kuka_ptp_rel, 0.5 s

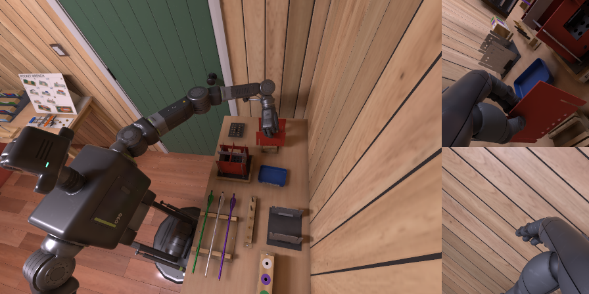R joints 17 42 13 130 85 -41 71, 410 -193 452, 17 98 11, 96 -19 19, 96, tips 15 -12 123, 21 106 124, 4 106 125, -13 107 122, -28 104 102. L joints 75 64 -76 39 130 -88 -117, 479 544 145, 27 -6 -96, -11 99 -10, 0, tips 15 -40 124, 24 -52 125, 7 -51 125, -10 -43 56, -22 -42 50. Torso joints 352. Base. Camera 590 -54 981, -32 47 -82, 93 33 -17

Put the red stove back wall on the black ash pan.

R: PTP_REL {A1 -0.09, A2 0.00, A3 0.12, A4 -0.01, A5 0.14, A6 -0.01, A7 -0.10}
L: PTP_REL {A1 0.84, A2 2.56, A3 0.56, A4 7.42, A5 -0.56, A6 3.86, A7 6.90}
L: SET_thumb({thumb_x -1.2, thumb_y 3.1, thumb_z 2.4})
L: SET_index({index_x 0.4, index_y -3.0, index_z 1.9})
L: SET_middle({middle_x 0.0, middle_y -1.0, middle_z 1.1})
